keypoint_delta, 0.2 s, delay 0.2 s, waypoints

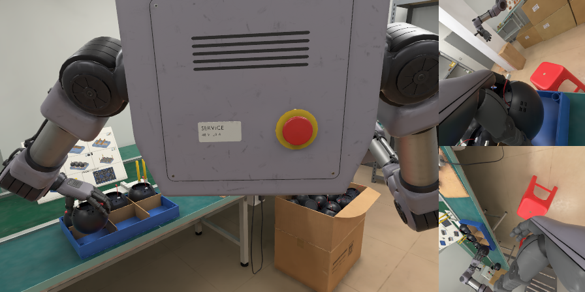R 251 357 879, -98 -18 0, -18 98 1, 88, tips 15 -5 124, 25 98 125, 5 98 126, -15 98 122, -38 95 107. L -465 495 874, 11 98 17, -99 11 3, 96, tips 15 12 123, 26 -110 122, 5 -110 124, -16 -103 123, -39 -101 104. Base. Camera 605, -1 29 96, 100 4 0

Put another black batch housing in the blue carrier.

R500500500500496500498504500t500500500i500500500m500500500r500500500l500501499 L499548500504499499495502500t499469502i498530506m500517502r500509501l500499499 B500500500
